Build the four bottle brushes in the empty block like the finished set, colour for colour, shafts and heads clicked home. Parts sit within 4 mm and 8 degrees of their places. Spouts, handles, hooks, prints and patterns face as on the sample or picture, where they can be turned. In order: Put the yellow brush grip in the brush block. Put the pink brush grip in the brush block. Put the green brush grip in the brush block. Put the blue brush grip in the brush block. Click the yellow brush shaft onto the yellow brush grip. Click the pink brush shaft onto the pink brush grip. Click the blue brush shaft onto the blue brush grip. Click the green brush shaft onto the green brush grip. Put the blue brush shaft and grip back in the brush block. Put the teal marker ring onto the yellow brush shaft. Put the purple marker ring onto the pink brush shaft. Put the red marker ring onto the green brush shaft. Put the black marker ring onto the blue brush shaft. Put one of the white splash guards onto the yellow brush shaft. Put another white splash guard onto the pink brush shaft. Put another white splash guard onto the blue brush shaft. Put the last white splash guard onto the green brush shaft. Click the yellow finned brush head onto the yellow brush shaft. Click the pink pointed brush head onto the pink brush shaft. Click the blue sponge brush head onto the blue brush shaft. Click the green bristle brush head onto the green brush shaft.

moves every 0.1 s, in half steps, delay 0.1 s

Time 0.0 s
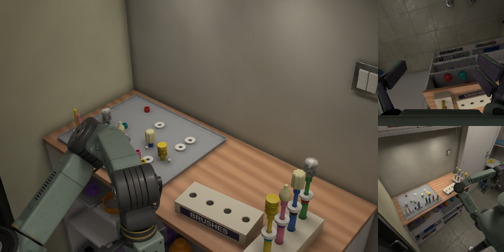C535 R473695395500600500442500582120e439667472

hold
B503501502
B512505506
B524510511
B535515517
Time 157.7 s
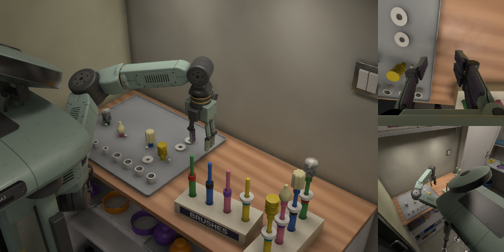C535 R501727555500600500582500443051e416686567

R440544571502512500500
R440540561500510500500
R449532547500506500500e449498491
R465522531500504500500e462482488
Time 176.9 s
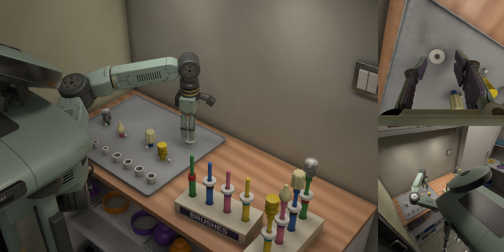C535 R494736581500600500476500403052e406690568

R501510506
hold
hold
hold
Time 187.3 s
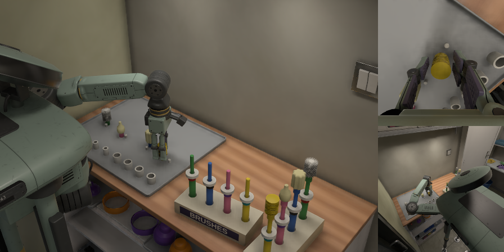C535 R471739559500600500476500403046e382694564

R500500500500500500460
R500500500500500500460
R500500500500500500460
R500500500500500500462
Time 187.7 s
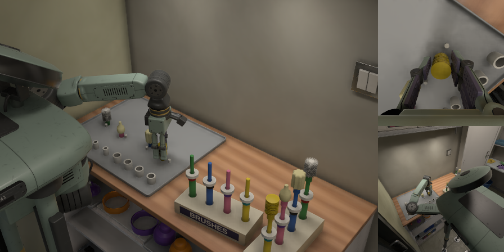C535 R471739559500600500476500403034e382694564

hold
hold
R500498500
R500488500
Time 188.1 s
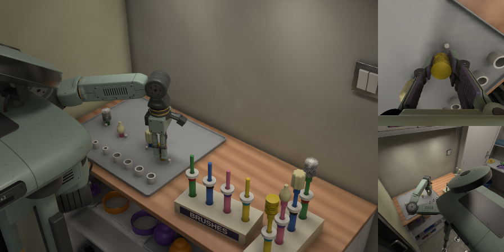C535 R471739559500600500476500403029e382694564

R502472500
R503448496
R506428493
R514412482
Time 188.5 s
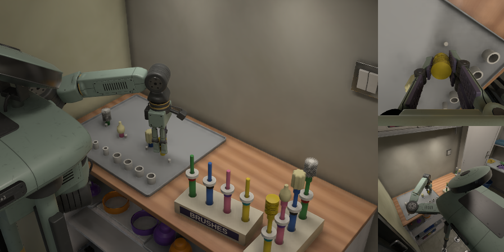C535 R471732558500600500476500403029e383691563

R525406470
R540412457
R550420447
R560434439
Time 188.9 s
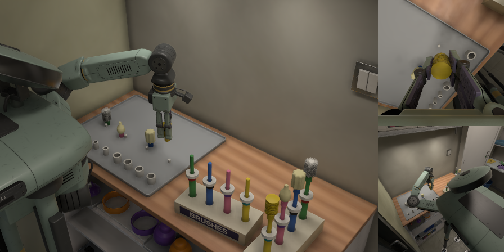C535 R477713551500600500476500403029e390680562

R565444434
R572456431
R576464428
R578474428e599488496
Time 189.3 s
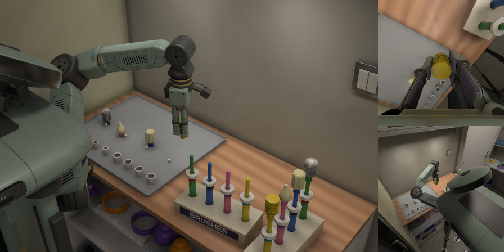C535 R491702537500600500476500403029e405669560

R578476428e603496495
R576480428e604502491
R575478424e606498481
R572480421e596492471
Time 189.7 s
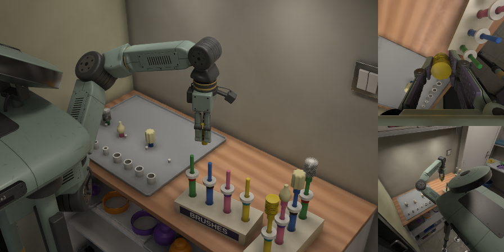C535 R507697522500600500476500403029e427666557

R572478419e592482460
R567478416e594496458
R561480413e591500456
R556482409
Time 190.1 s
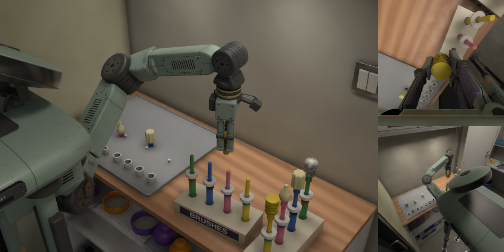C535 R521693504500600500476500403029e447664549

R547482410
R537484412e567502451
R528492424e562514460
R518500444
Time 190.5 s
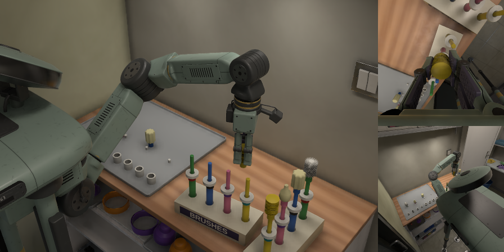C535 R530689486500600500476500403029e462663538

R509506467
R503504484
hold
hold
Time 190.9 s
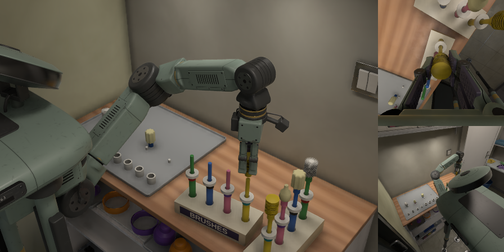C535 R532690479500600500476500403029e468664533

hold
R500508502
R500516502
R500520502
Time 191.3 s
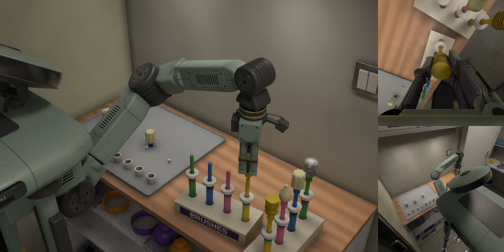C535 R532691480500600500476500403029e468664534

R500520502
R500522500
R500524500
R500528500
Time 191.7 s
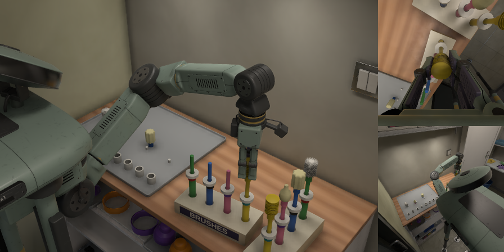C535 R531694480500600500476500403029e468666535

R502536502
R502536502
R504542503
hold
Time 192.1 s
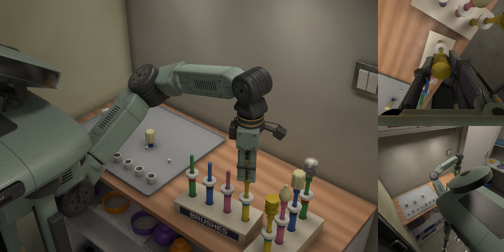C535 R531696479501600500476500403029e468667536

hold
R503520505
R503506505
R504496503
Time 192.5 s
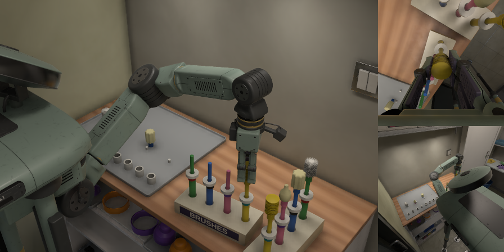C535 R531697480501600500476500403029e468667536

R502488500
R500486500
hold
hold
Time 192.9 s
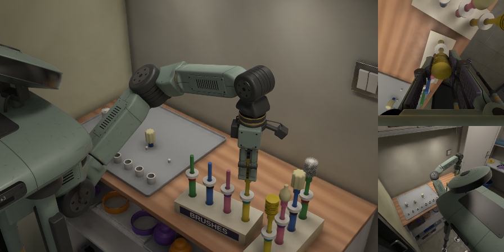C535 R532695480500600500476500403029e468666535

hold
R500508500
R500516500
hold
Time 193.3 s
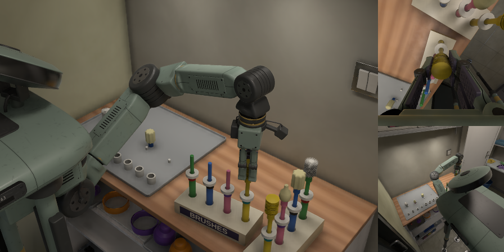C535 R532696480500600500476500403029e468666536

hold
hold
hold
R500502500500500500515
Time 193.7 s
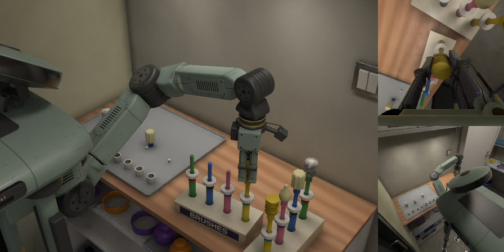C535 R532697480500600500476500403029e468667536

hold
hold
hold
hold
